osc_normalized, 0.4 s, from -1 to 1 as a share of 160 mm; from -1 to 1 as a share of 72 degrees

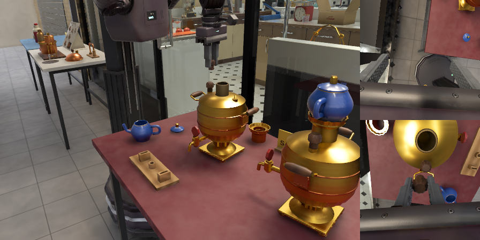R 514 -223 318, -1 0 -100, -22 -97 0, 25. L 343 261 462, 33 -28 -90, -42 -90 12, 110. Base. Camera 932 -1118 540, -48 78 -40, 86 51 -4

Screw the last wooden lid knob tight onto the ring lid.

[0.502, -0.239, -0.120, -0.003, 0.001, 0.224, 0.99, 0.000, 0.000, 0.000, 0.000, 0.000, 0.000, -1.00, 0.000, 0.000, 0.000]
